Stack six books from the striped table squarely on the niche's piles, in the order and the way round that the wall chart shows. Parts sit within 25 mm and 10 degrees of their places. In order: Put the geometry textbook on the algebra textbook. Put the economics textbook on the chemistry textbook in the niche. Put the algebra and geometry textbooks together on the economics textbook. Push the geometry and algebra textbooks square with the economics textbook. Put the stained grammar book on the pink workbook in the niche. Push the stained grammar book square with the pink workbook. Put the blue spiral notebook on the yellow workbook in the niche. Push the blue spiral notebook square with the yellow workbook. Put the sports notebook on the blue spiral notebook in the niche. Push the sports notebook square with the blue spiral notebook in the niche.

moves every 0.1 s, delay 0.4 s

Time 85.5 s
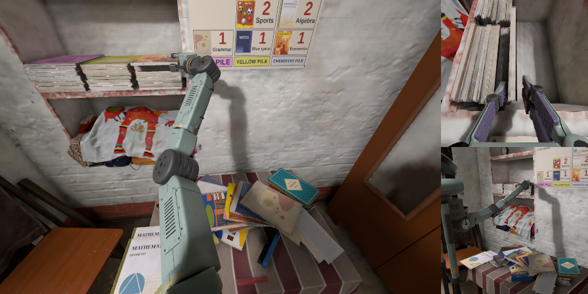C536 R450530451436500577500400500030e468579331 E500536

R475500491500518500500
R477499493499518500470
R485498496495514499500
R494496500491509498500
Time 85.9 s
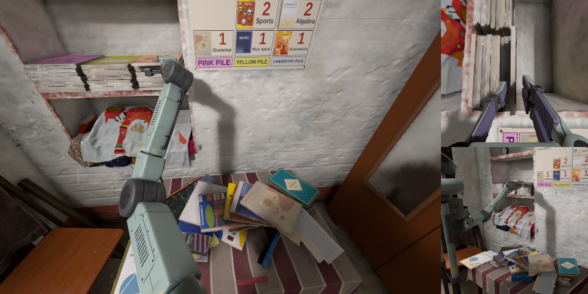C536 R441530438458500591500400500030e448592319 E500536

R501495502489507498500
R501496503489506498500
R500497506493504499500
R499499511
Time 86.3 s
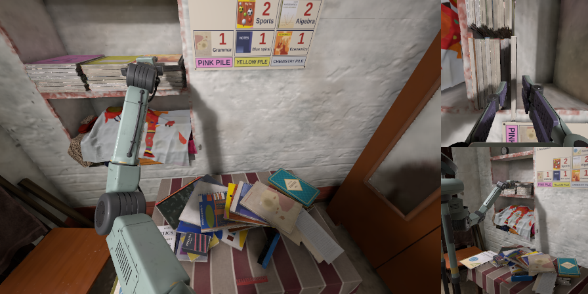C536 R432530435481503598499400503026e439592311 E500536

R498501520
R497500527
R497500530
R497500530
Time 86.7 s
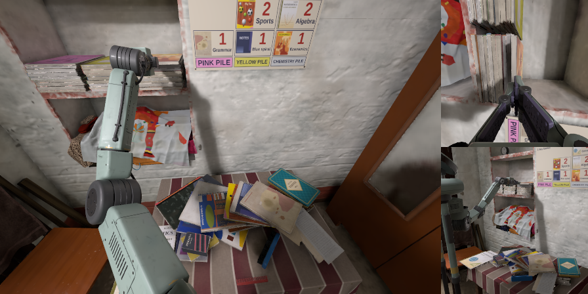C536 R432528437489517598498401517000e439581313 E500536

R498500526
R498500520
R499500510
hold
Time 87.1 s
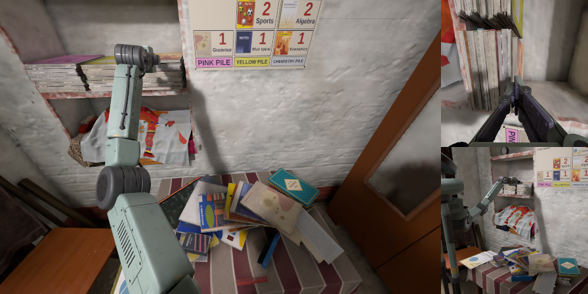C536 R431528447490517598498402517000e445575318 E500536

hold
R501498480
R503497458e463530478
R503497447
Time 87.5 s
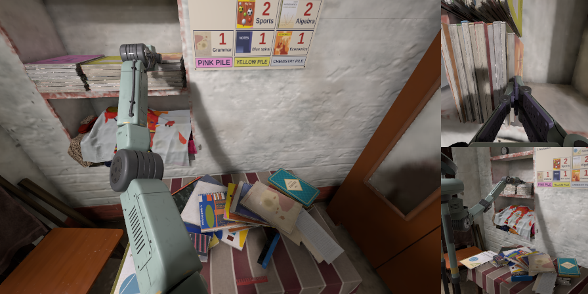C536 R430528456490517598498402517000e453567322 E500536

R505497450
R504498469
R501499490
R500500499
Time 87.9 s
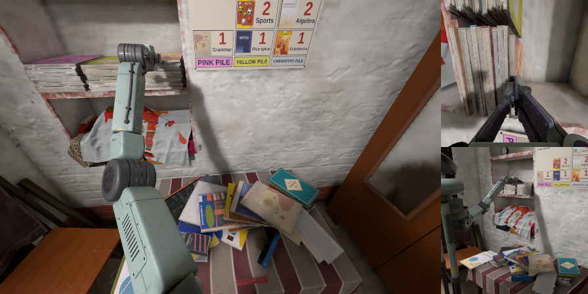C536 R431527447489517598498401517000e445574318 E500536

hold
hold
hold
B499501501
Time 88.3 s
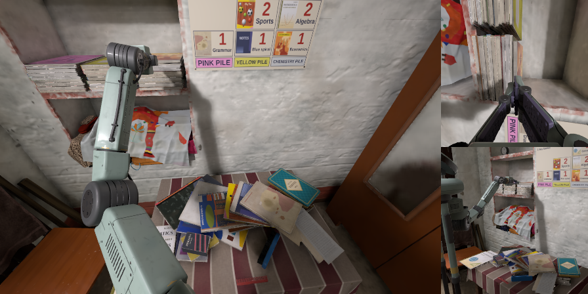C536 R432527434489517598498401517000e438581311 E500536

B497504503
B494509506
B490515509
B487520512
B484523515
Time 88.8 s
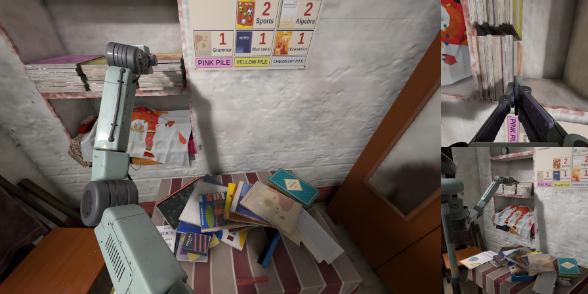C536 R432527434489517598498401517000e437581311 E500536

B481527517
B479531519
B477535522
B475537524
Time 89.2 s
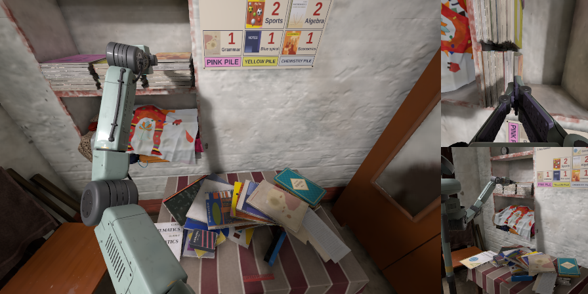C536 R432527434489517598498401517000e437581311 E500536

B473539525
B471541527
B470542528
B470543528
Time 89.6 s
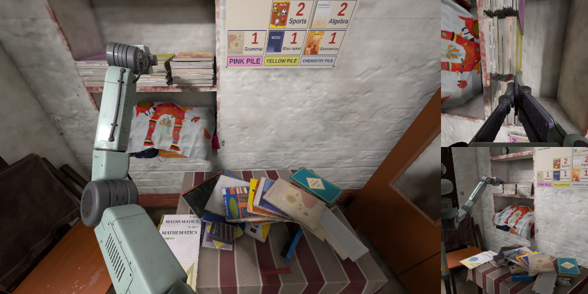C536 R432527434489517598498401517000e437581311 E500536

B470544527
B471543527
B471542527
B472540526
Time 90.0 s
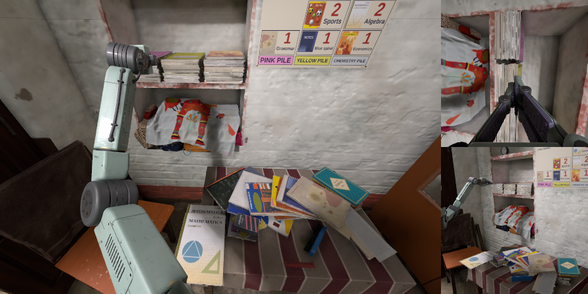C536 R432527434489517598498401517000e438581311 E500536

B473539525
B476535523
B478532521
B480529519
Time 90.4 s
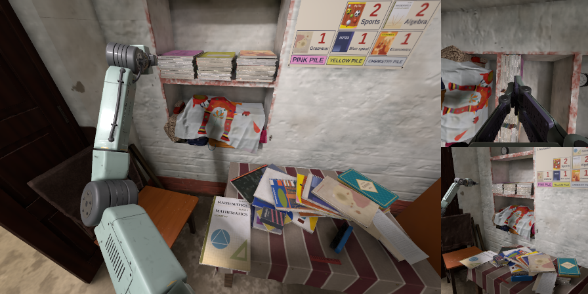C536 R432527434489517598498401517000e438581311 E500536

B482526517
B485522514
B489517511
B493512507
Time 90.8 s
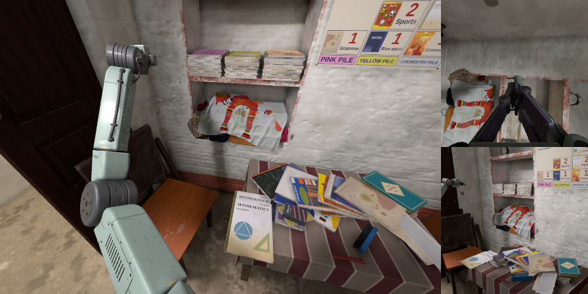C536 R432527434490517598498401517000e438581311 E500536

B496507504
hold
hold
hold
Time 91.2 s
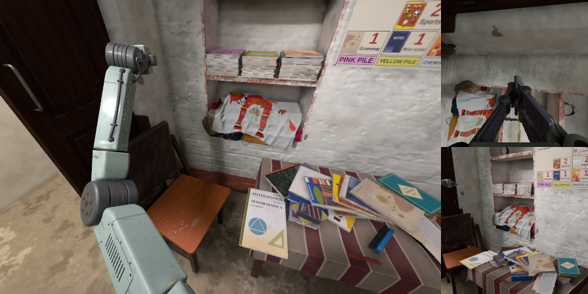C536 R432527434490517598498401517000e438581311 E500536

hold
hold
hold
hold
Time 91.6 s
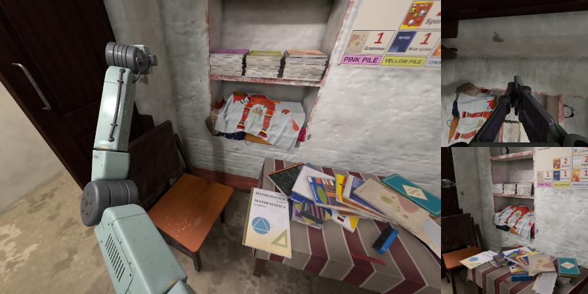C536 R432527434490517598498401517000e437581311 E500536

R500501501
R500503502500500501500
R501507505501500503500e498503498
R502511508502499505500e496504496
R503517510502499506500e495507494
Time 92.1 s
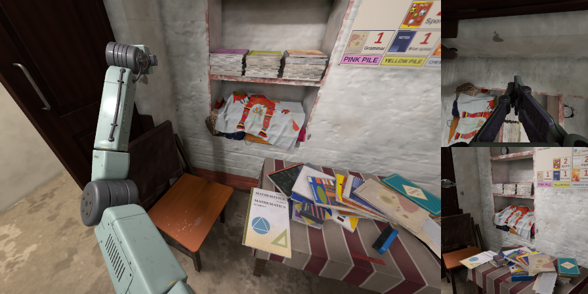C536 R432527434489517598498401517000e438581311 E500536

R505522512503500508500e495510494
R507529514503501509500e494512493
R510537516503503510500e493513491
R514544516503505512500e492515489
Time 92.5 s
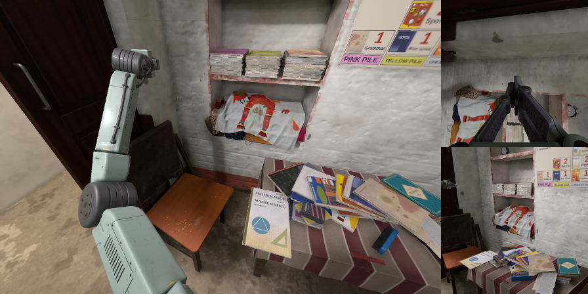C536 R433530436488515598503401515000e437582310 E500536

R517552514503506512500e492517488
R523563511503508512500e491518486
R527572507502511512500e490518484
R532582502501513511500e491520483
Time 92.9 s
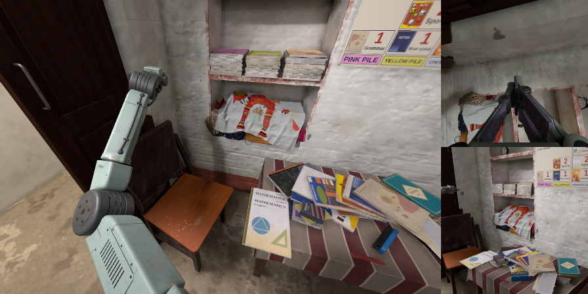C536 R436543443489509599517402511000e434587307 E500536

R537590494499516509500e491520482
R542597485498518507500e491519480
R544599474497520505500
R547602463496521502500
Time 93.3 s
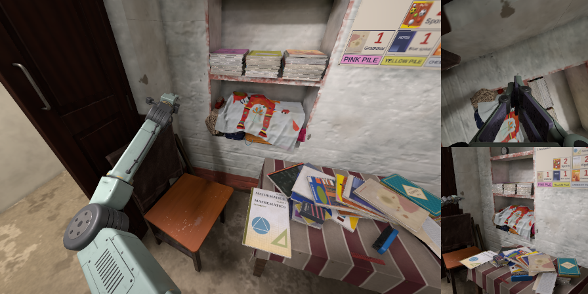C536 R446571447500504600536407504000e431595302 E500536

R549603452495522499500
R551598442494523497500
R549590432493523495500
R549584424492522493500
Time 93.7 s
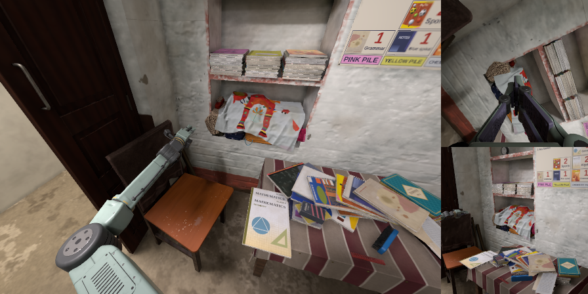C536 R465613439526508596544410495000e427604293 E500536

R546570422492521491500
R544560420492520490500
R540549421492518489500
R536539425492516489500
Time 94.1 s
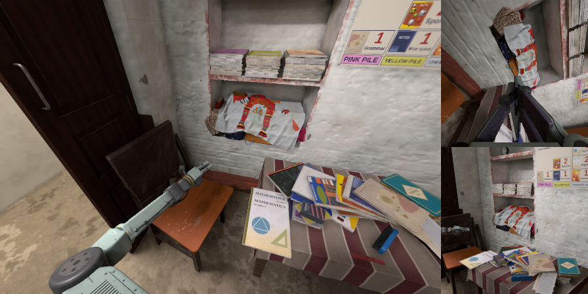C536 R486654412556512582536407489000e425614283 E500536

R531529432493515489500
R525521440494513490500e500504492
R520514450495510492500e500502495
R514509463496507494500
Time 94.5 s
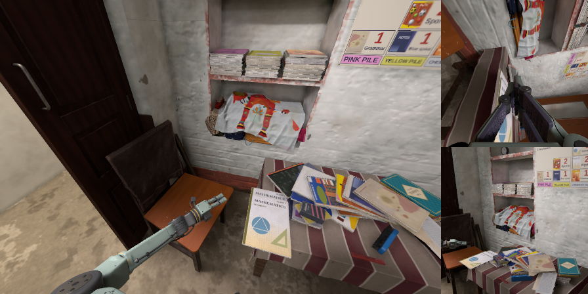C536 R505677379577509563519402492000e425621273 E500536

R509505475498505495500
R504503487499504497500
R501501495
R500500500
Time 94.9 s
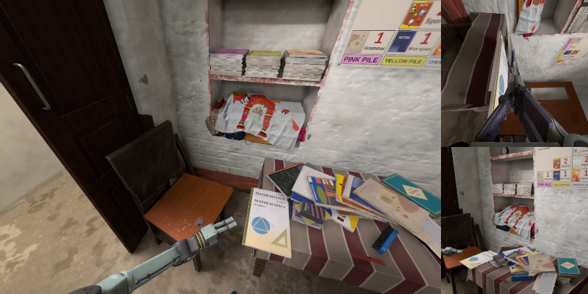C536 R516686354587502550504400498000e425624268 E500536

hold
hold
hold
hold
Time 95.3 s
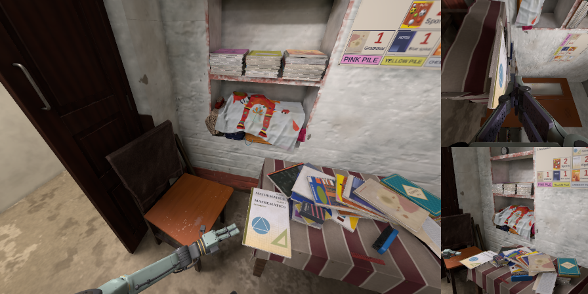C536 R517687349589500546500400500000e425625267 E500536

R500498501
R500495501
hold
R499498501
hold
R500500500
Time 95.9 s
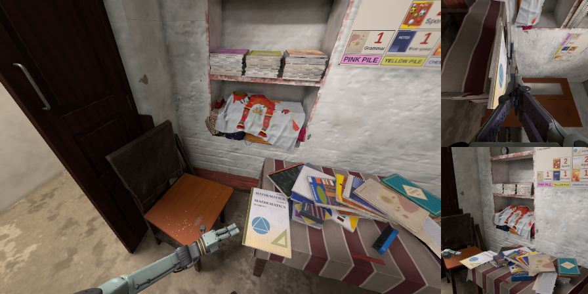C536 R517687349589500546500400500000e425625267 E500536

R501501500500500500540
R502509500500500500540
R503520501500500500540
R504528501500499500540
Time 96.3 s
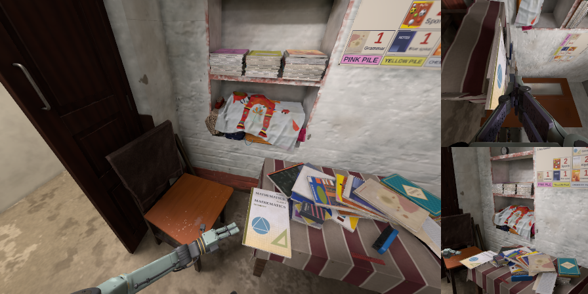C536 R517686350589500546500400500000e425624267 E500536

R505529502500499500535
R511526504
R517519508
R526510513
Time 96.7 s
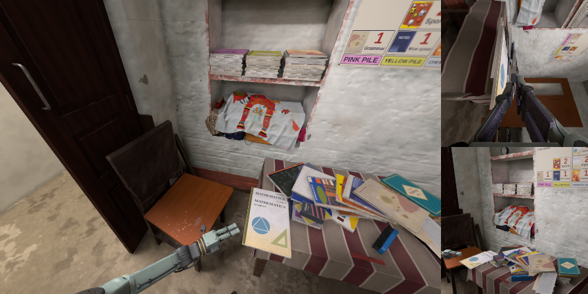C536 R518690350589500546500400500009e427627268 E500536

R533503517e516510518
R537500519
R536500519
R526500514
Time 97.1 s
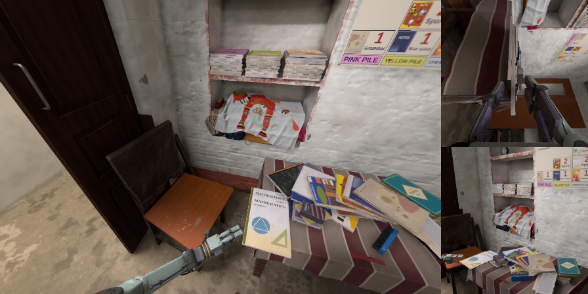C536 R522700352589499546499400500043e434636271 E500536

R515500508500500501460
R507500504500500501460
R504500502500499500460
R502500501500499500460
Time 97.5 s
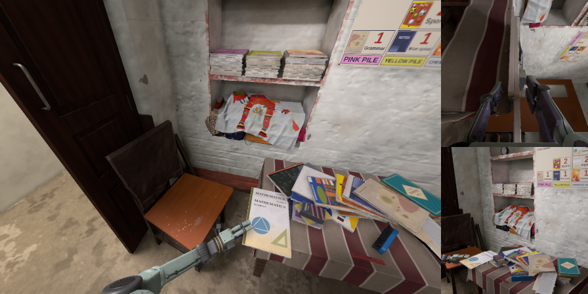C536 R537701359589499546499400500044e441641278 E500536

hold
hold
hold
hold
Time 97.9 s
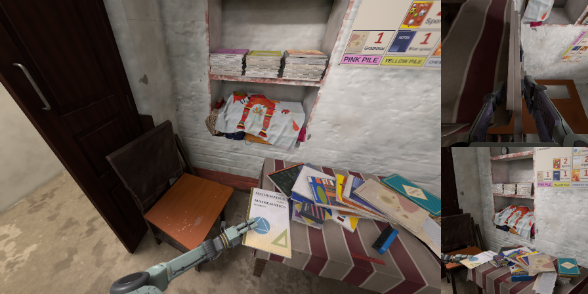C536 R542701362589500546500400500033e444642280 E500536

hold
hold
hold
hold
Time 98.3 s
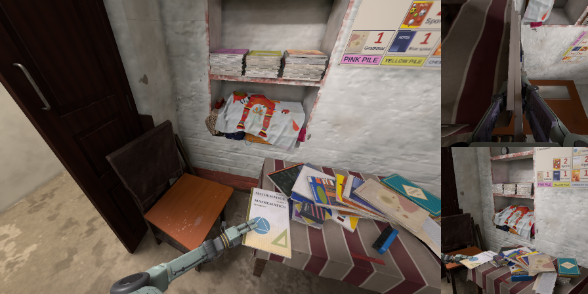C536 R542701362589500546500400500017e444642280 E500536

R488494494
R476489488
R470485486
R475481487
R484467491
R494451496e479474493
R500443499502501496500e481474496
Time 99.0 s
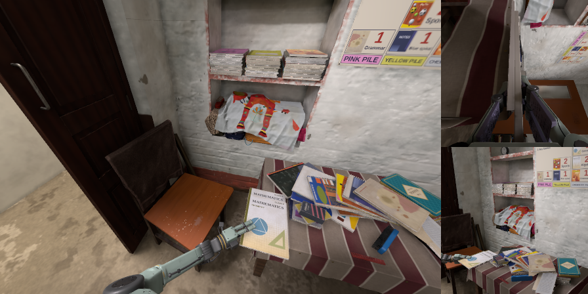C536 R537700359588501547502400500017e440640277 E500536

R501443501e484476495
R503444504e487478496
R505445508503500496500e491482499
R509448516503497496500e496492499
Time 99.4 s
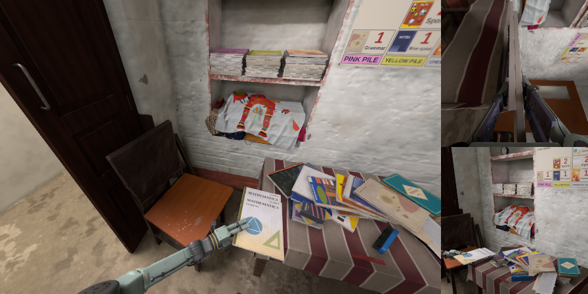C536 R530687355588504547504400502018e429629272 E500536

R513451523502494496500
R517455528502492496500
R518455532502492497500
R519456533503493497500
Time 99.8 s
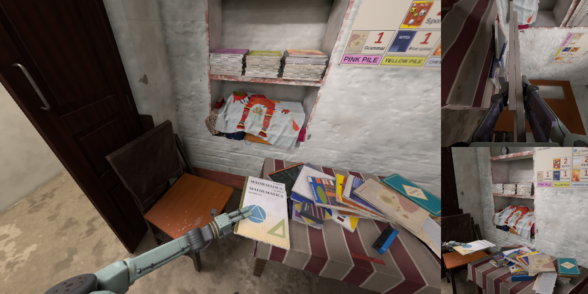C536 R531665357588504547503400502018e423617271 E500536

R519456533503493497500
R519457533503492496500
R519457533503492496500
R519457533503493497500
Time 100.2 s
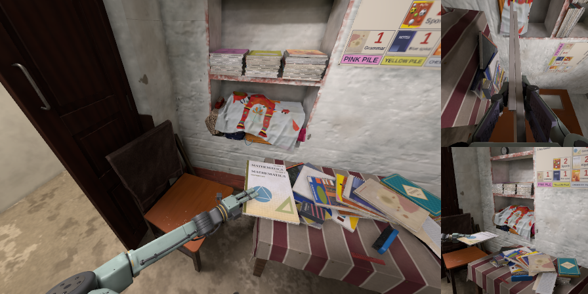C536 R537646369582504557503400502018e424619273 E500536

R519457533503493497500
R519455533503492497500
R518457531503492497500e538518529
R517454529503492498500e538511531
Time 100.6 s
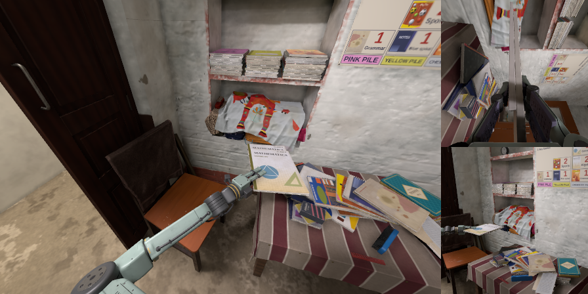C536 R545628383575503566502400502018e433628281 E500536

R517453526503492498500e536503532
R517453523503493497500
R517451521504494497500
R516451518
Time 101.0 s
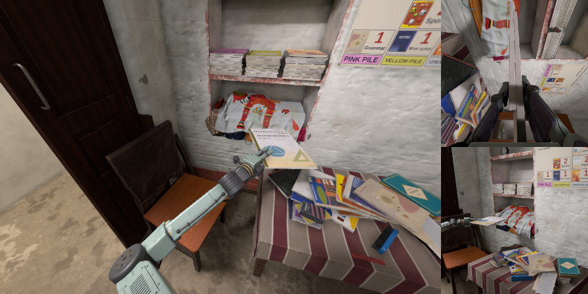C536 R553610397567504575502400503018e446633295 E500536

R517447516504501498500
R516447513503503498500
R515446511504502498500
R515445509504502498500
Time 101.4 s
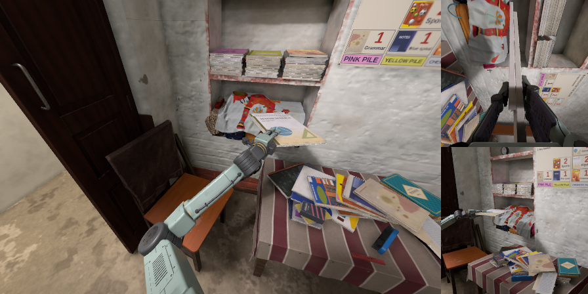C536 R560591407558504581502400503018e458629310 E500536

R515444507504503498500
R514442505503503498500
R514441504503502498500
R514441503504502498500
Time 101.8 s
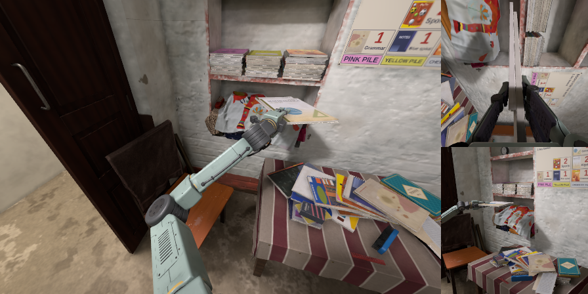C536 R567570412560504580502400503018e462611323 E500536

R514442503504502498500
R514443503503502498500
R512446503503502497500
R508463502e511479502
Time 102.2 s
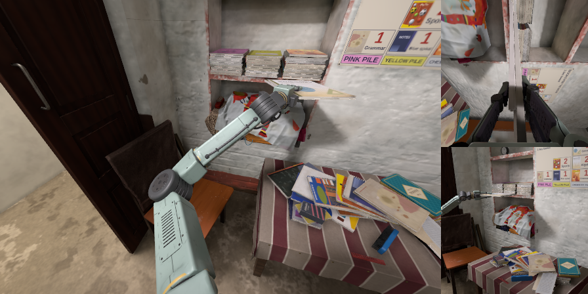C536 R574547415564504577502400504018e467592330 E500536

R502484501
hold
hold
hold
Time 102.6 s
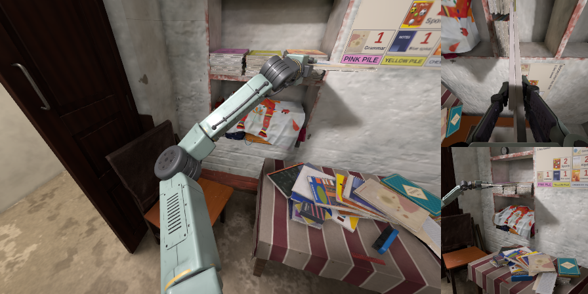C536 R580525415567504574502400503018e474574333 E500536

hold
R499497500
R498497499 B501500500
R498497497 B503499499
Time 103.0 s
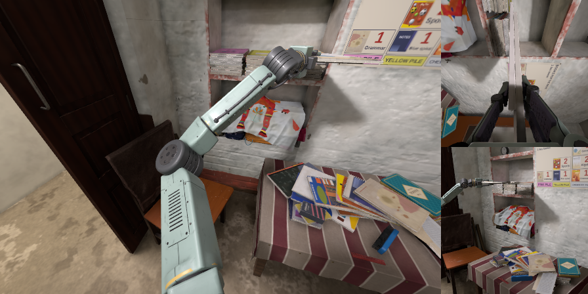C536 R581522416567503574502400503018e475571333 E500536

R498497496 B504499499
R498498496 B504499499
R497497495 B505499499
R496496493 B506499499
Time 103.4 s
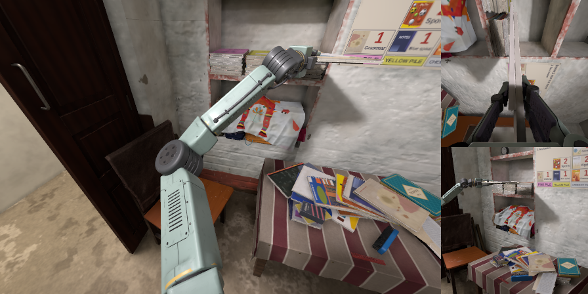C536 R581521416567503574502400502018e475571333 E500536

R497498494 B508499499
R495499494 B509499498
R495497492 B509498498
R495497490503499498500 B509498498
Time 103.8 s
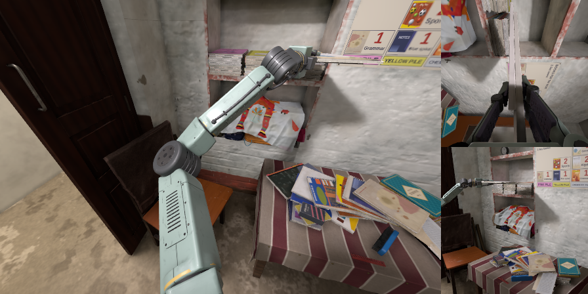C536 R580521414567503574501400502018e474571332 E500536

R495496489 B510498498
R495498490 B512498498
R493498490 B513498498
R493498488 B513498497
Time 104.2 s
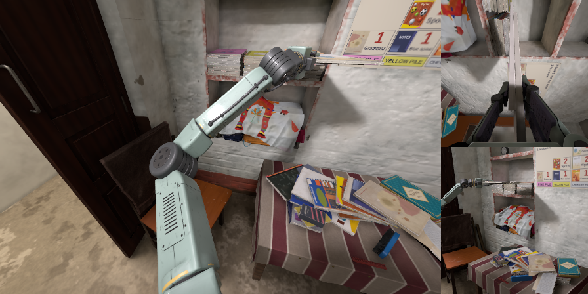C536 R578521411567503574501400503018e471572331 E500536

R494497487502499498500 B513497497
R494496486 B514497497
R493497487 B515497497
R492498487 B516497497
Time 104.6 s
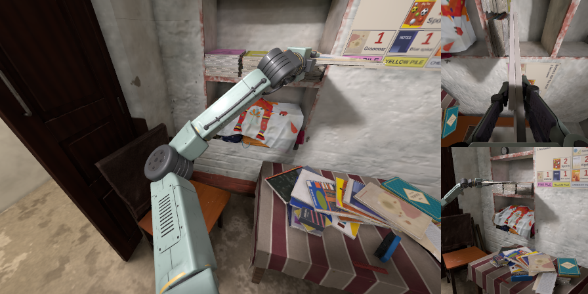C536 R575522406566503575502400502018e468573330 E500536

R492498486503500498500 B516497497
R493497485503499498500 B516497496
R493497485 B516497496
R492497484 B517497497
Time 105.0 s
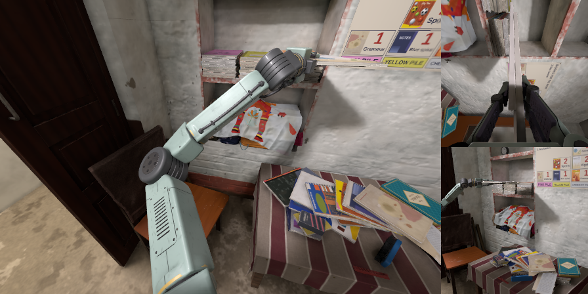C536 R573521400566503575502400503018e465574329 E500536

R492499486 B517497497
R492497485502499498500 B517497496
R492496483 B517497496
R492497484503499499500e490503495 B517497497
